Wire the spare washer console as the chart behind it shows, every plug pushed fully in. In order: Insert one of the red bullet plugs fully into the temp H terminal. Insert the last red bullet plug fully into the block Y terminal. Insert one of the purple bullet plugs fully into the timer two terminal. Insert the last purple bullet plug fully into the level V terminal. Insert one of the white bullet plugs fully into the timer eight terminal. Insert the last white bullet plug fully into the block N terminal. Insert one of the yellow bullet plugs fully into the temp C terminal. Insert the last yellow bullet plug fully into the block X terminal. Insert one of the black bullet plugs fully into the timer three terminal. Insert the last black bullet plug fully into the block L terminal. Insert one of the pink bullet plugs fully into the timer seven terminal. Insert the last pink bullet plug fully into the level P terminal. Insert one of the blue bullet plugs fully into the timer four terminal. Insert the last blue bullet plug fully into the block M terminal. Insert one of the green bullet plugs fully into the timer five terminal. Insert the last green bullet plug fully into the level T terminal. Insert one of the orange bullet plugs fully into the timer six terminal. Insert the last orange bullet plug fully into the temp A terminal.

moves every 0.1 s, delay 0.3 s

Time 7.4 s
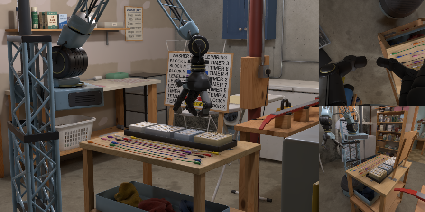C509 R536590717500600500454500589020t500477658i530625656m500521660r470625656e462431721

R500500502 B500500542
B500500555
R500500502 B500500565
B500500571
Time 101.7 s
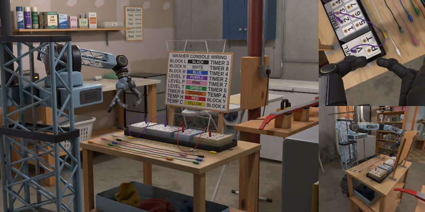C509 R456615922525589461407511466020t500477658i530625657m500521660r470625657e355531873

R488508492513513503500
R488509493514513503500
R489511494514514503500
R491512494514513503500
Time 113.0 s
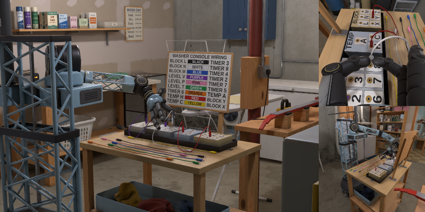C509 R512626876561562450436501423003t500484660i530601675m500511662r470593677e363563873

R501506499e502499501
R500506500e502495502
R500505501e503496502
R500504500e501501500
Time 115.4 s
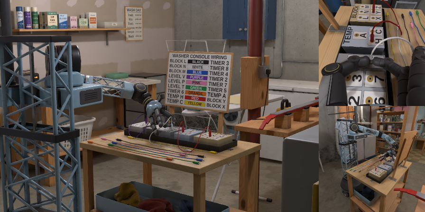C509 R512633877562559449436502423003t500484659i530608670m500511662r470602673e363566872

R506488495i500505496
R506491495t500505500i500505495m500496500
R504496497t500506500i500504496
R501500499m500496500
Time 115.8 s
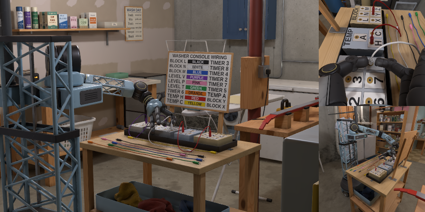C509 R513631876562559449436502423014t500480658i530620661m500518660r470623658e363565873

Rt500504500m500495500
R500501500t500503500
R500501499t500503500m500495500
R500502499t500504500m500495500
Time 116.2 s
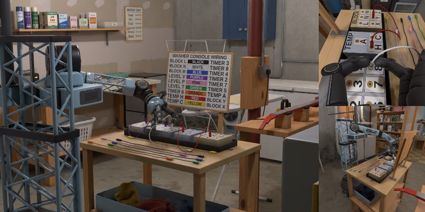C509 R514629875562560449436502423006t500485658i530621661m500515660r470625657e364563873

Rt500504500m500495500
R500503500t500499500m500495500
R501505500t500508495i500502498m500487492r500497503
R501507500t500516489i500499501m500475482r500493506
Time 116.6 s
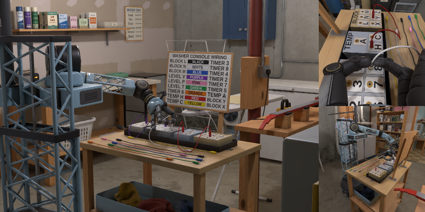C509 R514629875562559449436502423000t500487658i530621661m500510660r470625657e364564873

R501509499t500523484i500495504m500468473r500493506
R500510499t500521486i500493505m500469476r500492506
R500511499t500519488i500492506r500492506
R500513499i500492506m500470478r500492506
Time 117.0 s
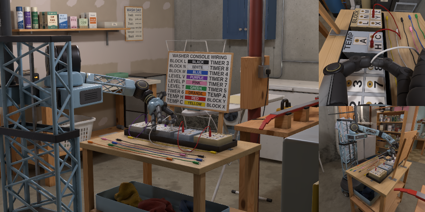C509 R514630875562559449436502423000t500489657i530619662m500508658r470622659e364564873

R499515500i500492505r500492505
R499515500i500495503r500492505
R499515500i500498501m500470479r500492505
Ri500496502r500492505
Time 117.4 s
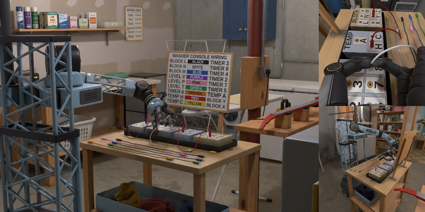C509 R515630875562560449436502423000t500491655i530612668m500507657r470613667e365564873

hold
hold
Ri500496502r500499500
Ri500496502
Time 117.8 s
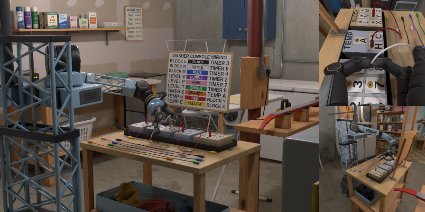C509 R515630875562560450436502423000t500491655i530606671m500507656r470603673e365564874

hold
R500515499i500496502r500497501
hold
R501515499
R501515499i500498501r500497501
R502515498
hold
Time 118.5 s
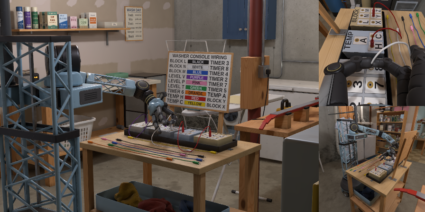C509 R515630875562560450436502423000t500491654i530598675m500507656r470598675e365564874

hold
hold
R500508499
R500505499t500518489
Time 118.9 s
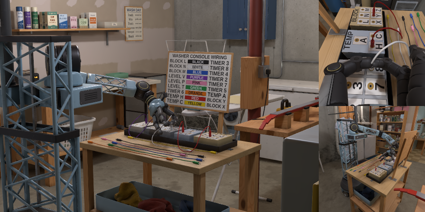C509 R515631875562560450436502423000t500491654i530597676m500507656r470595676e366564874

R500503499t500511493i500507496m500479487r500508496
R500501499t500497500i500519488m500498498r500517491
R500500499t500488503i500521487m500512503r500525485
R500498499t500486503i500519487m500515503r500517489
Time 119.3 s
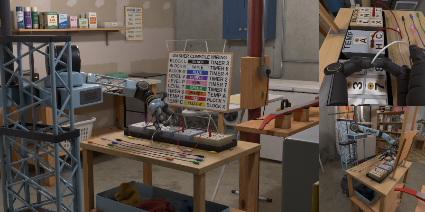C509 R515631875562560450436502423000t500491655i530596676m500507657r470595676e366564874

R496495503t500487503i500513490m500516503r500515489
R492490506t500493501m500508501
R486482509t500498500m500502500
R486474506t500501500i500502498m500498500
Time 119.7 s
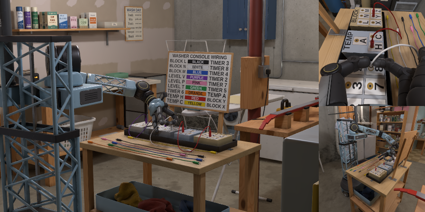C509 R515631874562560449436502423009t500482657i530617664m500515659r470617664e365564874

R493466494501501502500
R503464479502501504500
R512470466503501506500
R516481458503500507500
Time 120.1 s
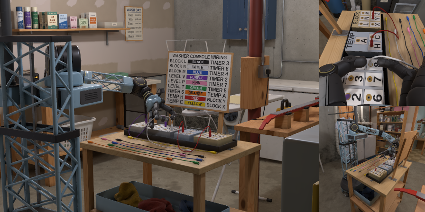C509 R511626877562559449436502423023t500476658i530624658m500522660r470624658e361561873

R518493454503500508500
R519500452503501508500
R520505452503501507500
R520509453503501507500
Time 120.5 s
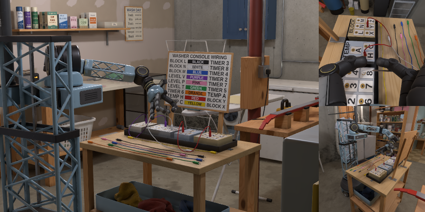C509 R514612866558566451435500424020t500477658i530625657m500521660r470624657e363545876

R519514454504500507500
R518518456504500508500
R517525460504501508500
R515530465503501508500
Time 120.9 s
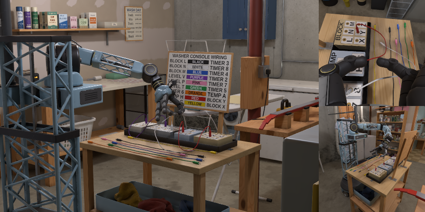C509 R521614847550573454435497424020t500477658i530625657m500521660r470624657e375531879

R511531474504500507500
R507526482504500507500
R504518489503500506500
R503512494502500505500
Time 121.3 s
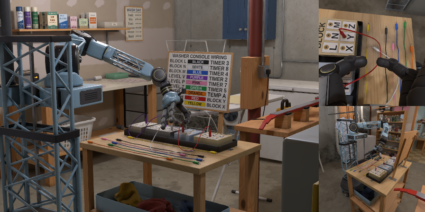C509 R527622832543580458435494424020t500477658i530625657m500521660r470624657e395521879

R501505498502500503500
hold
R500500500
hold
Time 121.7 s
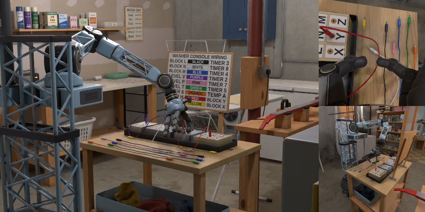C509 R530632826535585461436492424020t500477658i530625657m500521660r470624657e408517878

hold
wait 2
R500500499
R501501497499500499500
R503501493497499498500e499504501
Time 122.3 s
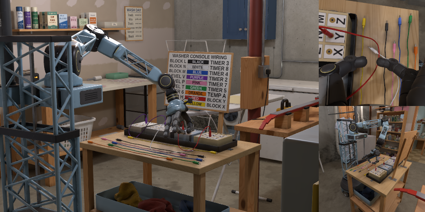C509 R530632825534586462436492424020t500477658i530625657m500521660r470624657e409516878

R504502489496498497500e502501500
R506502486495497496500e502499500
R507502483494496495500e503502500
R508502481493495493500e503504500
R509503480492494493500e504502500
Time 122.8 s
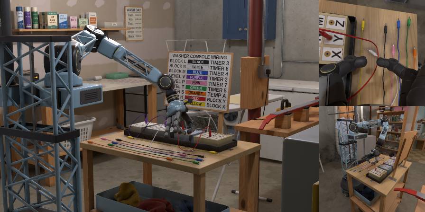C509 R531633823536584460437491423020t500477658i530625657m500521660r470624657e410516878

R510503481492493492500e504504500
R510502484492492492500e504505500
R508503486493491492500e501505501
R508504490493489493500e502505501
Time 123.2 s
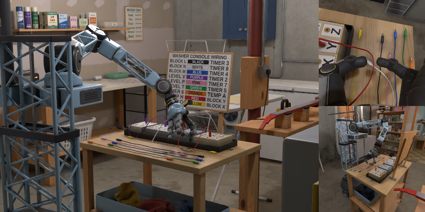C509 R534634816545577455441488420020t500477658i530625657m500521660r470624657e411517878

R507505493494488493500
R506505497495487493500
R504506501496486494500e503505500
R503507505497486495500
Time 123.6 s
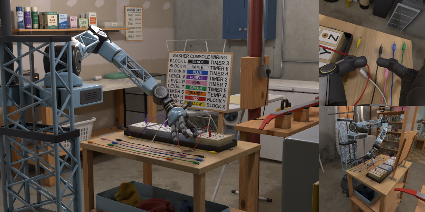C509 R538635810558567455450485414020t500477658i530625657m500521660r470624657e413518878

R500509508499486496500
R498509510500487497500e504500500
R497509510500488498500
R496509512501489498500
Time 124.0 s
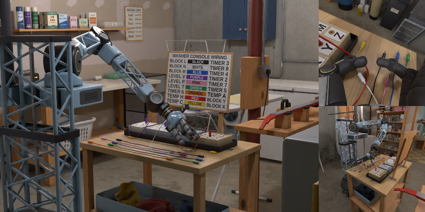C509 R541637810571560463466483408020t500477658i530625657m500521660r470624657e415520878

R495508511501490499500
R494507509502491500500e502500500
R495506507501493500500e502502500
R496505506501496500500
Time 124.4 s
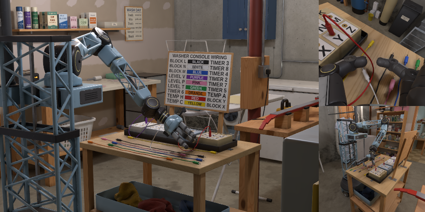C509 R540640814578557474479484403020t500477658i530625657m500521660r470624657e416520878

R499502504501498500500
hold
hold
R499501499
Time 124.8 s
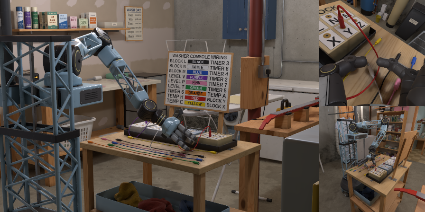C509 R538643818581557484491485402020t500477658i530625657m500521660r470624657e417521877

R500506499t500501499m500498499
R500512498t500506497i500496504m500490496r500497503e506508500
R500515499t500501499i500500501m500498499r500500499e510507499
R500515500t500506497i500496504m500491496r500497502e509508499
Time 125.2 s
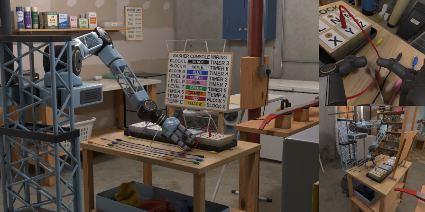C509 R538643819581557485491486401020t500477658i530625657m500521660r470624657e418520877

R500513500t500499501i500501499m500504502r500502498e505510500
R499511499e504508500
R496507497
R493504496i500503497
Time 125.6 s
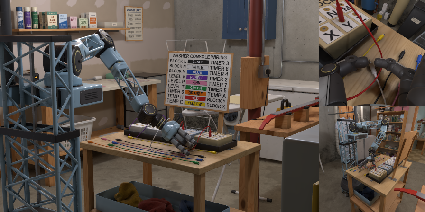C509 R538648818581557485491486401012t500480656i530624658m500515658r470623659e421523877

R489503495t500499501
R489503494t500502501i500502498m500499501
R492504495t500505501m500496501
R496505497
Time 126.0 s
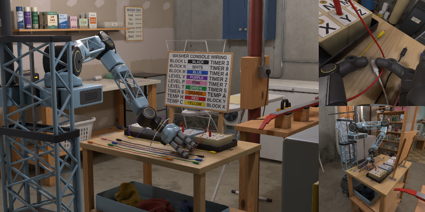C509 R537651817581557485491486401015t500479657i530622659m500518659r470625657e421526877

R498506499t500505500m500495500
Rt500501499m500499500
Rt500509494i500501499m500486492r500495504
Rt500517489i500498502m500475483r500493506
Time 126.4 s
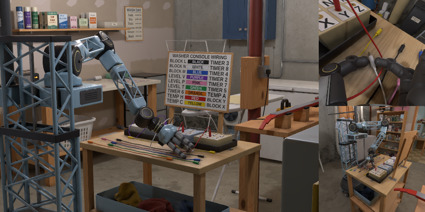C509 R534651816581557485492486401011t500481659i530622660m500515660r470625656e420526877

Rt500523485i500494505m500469476r500493506
Rt500523485i500492506m500470477r500493506
Rt500524484i500491507r500493506
Ri500493505m500470478r500493506
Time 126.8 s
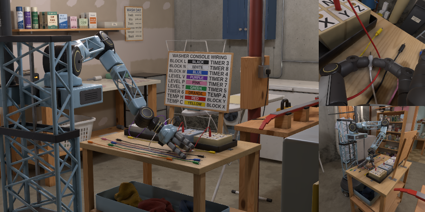C509 R534652816581557485492486401005t500482658i530620661m500510658r470625656e421525877

Ri500493504
R499505499t500524483i500496502m500469477r500493506
R499504499i500496503
R499502500t500525483i500493504r500493506
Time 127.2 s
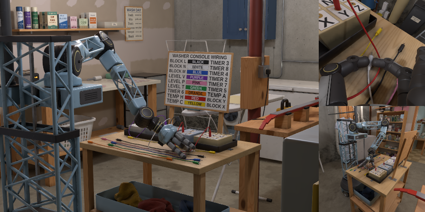C509 R534652816581557485492486401004t500483659i530612668m500510658r470624657e420525877

R500497500i500494503r500493506
R501490500i500499500m500468476r500492506
R502483501t500525482i500498501r500492506
R503478501i500496502m500467475r500492506
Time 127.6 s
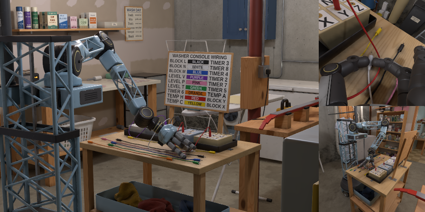C509 R534651816580557485492485401004t500483659i530606671m500510659r470623658e420525877

R503475501t500523484i500494503m500470478r500492505
R504475500t500520486i500493503m500475483r500492505e503473495
R503477500t500517488i500493503m500481488r500492505e509470492
R503481500t500515490m500485492r500492505e508473493
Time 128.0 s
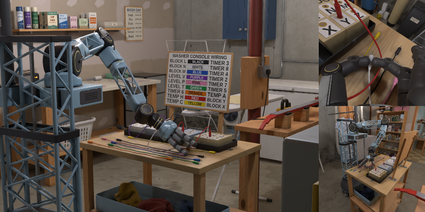C509 R534646816581557485492486401003t500484660i530601674m500510659r470615665e420520877

R502488501m500485491r500492505e503484496
Ri500499500r500491504e499496499
R499500500i500501499m500484491r500493504
hold
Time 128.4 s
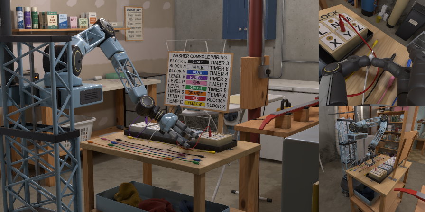C509 R535637816581557485491486401002t500483661i530593677m500509659r470605671e423508874

Ri500502499r500497502
R502501498500502500500
R506503495500505500500r500499500
R512506491500509500500
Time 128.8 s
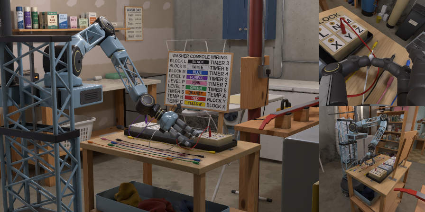C509 R535635817581557485491486401002t500483661i530593677m500509659r470597676e422507874

R516508487500512500500
R518510485500514500500
R518512485500514500500t500516489i500501500m500482489
R518514486500513500500
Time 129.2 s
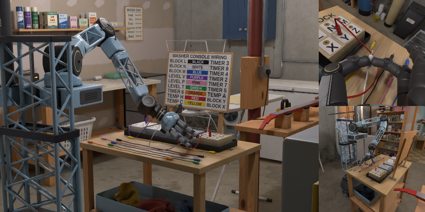C509 R538637815580557480485486402002t500483661i530594677m500509659r470594677e423509874

R516516487499511500500t500519487m500479486
R514519488499507500500t500521485m500476483
R510522491t500523483m500473480
R507521493500501500500t500525481m500470477
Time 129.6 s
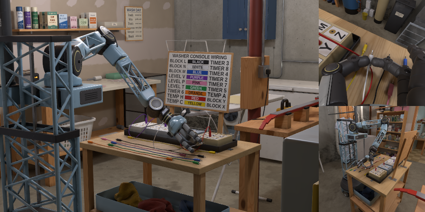C509 R545641808575557466467487406002t500483661i530595676m500509659r470595676e423521876

R504515496t500522484i500498501m500474482r500498501
R501511499t500520486i500501499m500477485r500499501
R500510499502500499500t500510492i500514493m500490493r500508496
R500510499t500498497i500517491m500506500r500520488
